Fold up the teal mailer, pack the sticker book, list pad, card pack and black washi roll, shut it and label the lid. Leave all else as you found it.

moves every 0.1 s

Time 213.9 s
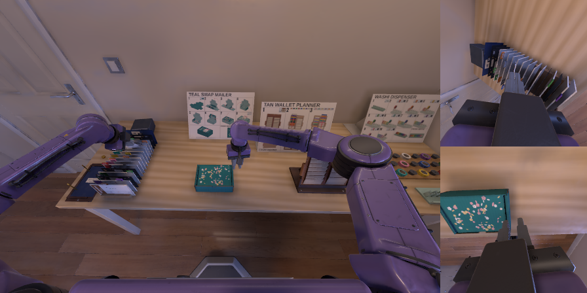C548 R521648350501600493599500510018e585571303 L402624365494585552510553416000e372578259 E500548

R492502519500517500500 L585513481512503500500e503508506
R495501510500510500500 L585512481512503500500e505512512
L585512481512503500500
L584511481513504500500
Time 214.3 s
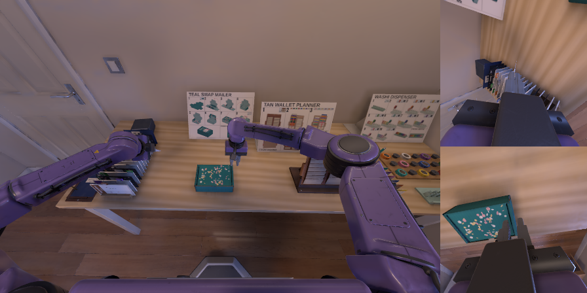C548 R519648354500600493600500498018e581571305 L427628359496578563507563423000e373581262 E500548

L584511481513504500500
L584511481513504500500e524521538
L584511481512503500500e530526543
L584511482512503500500e537531545
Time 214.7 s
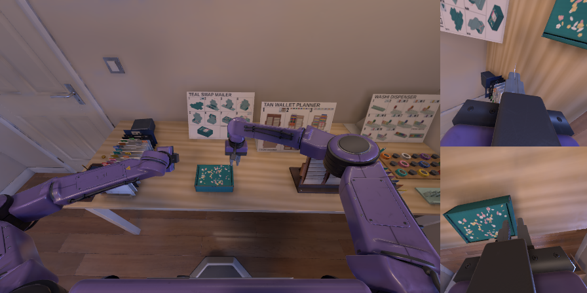C548 R519648354500600493600500498018e580571305 L452632353498569572504572431000e379586272 E500548

L583512482512503501500
L583513481513503501500
L580514481513503501500e556535540
R500500500 L576514482512503500500e558536533
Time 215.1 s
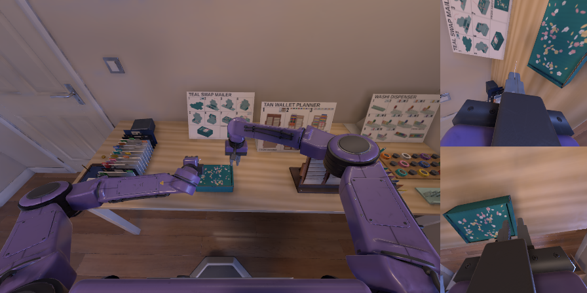C548 R519648354500600493600500498018e580571305 L477636348499559581501581441000e393596286 E500548

L567513484510503500500e555533525
L557512486509503500500
L544513489507502500500
L532515492505502500500
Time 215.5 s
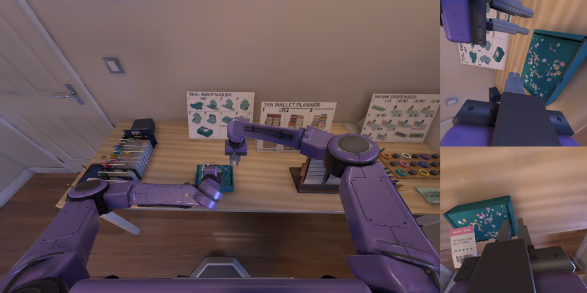C548 R519648354500600493600500498018e580571305 L494640344501551586500586449000e409605293 E500548

L520517495503501500500
L510519498
L504524499
R497500500 L501528499e503508497
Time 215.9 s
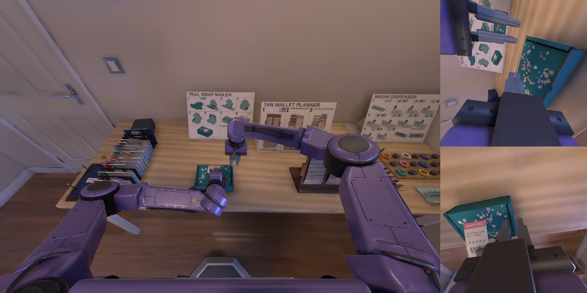C548 R519648354500600493600500498018e580571305 L498646343501550587499587450000e414608294 E500548

R484501500 L500529497
R468503500 L500526495e503505498
R452508501 L499522493e503500501
R443513501 L499518493e504497503
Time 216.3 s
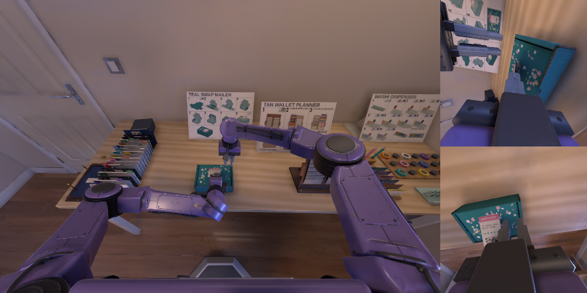C548 R510649354500600493600500498018e574572306 L498654342502550587499587450000e414610293 E500548

R445520501 L499515494e504495505
R454525500 L500512496e504495505
R469527500 Le503496504
R482526500
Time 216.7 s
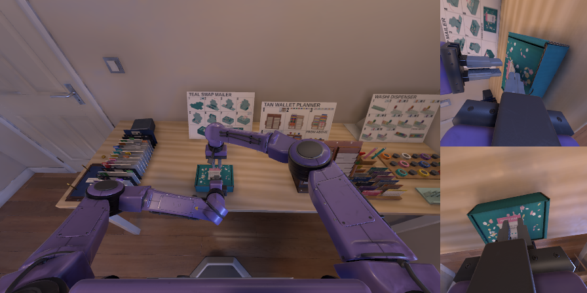C548 R497656355500600492600499498018e559578307 L498657341502550587499587450000e416608294 E500548

R491523500
R496518500
hold
hold
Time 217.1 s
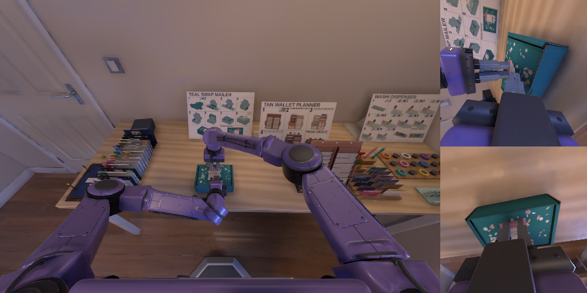C548 R495661355500600493600500498018e556581307 L498657341502550587499587450000e416608295 E500548

R500503500
hold
hold
L499501501500500500512
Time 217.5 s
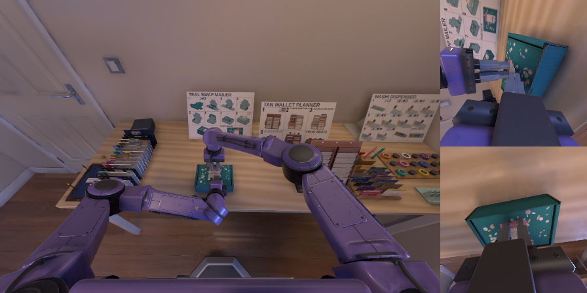C548 R495661355500600493600500498018e556581307 L498657341502550587499587450001e416608295 E500548

hold
hold
hold
L499500497
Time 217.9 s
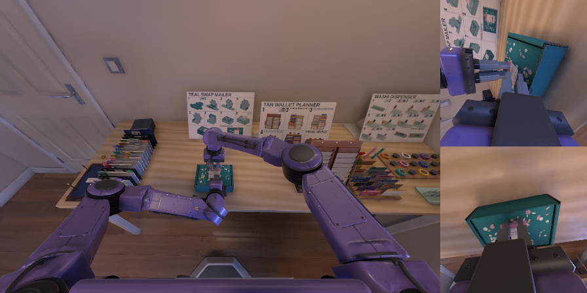C548 R495661355500600493600500498018e556581307 L498657341502550587499587450012e416608295 E500548

L499499490
L500499480e500503498
L500499469e502502499
L500503465
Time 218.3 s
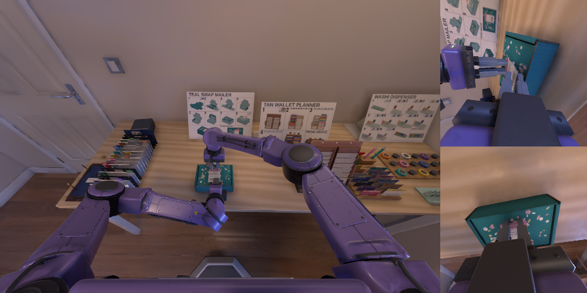C548 R495661355500600493600500498018e556581307 L498657335502550587499587450012e416609295 E500548

L500509466
L500516474e507505500
L499521485e509501503
L499521495e510496506
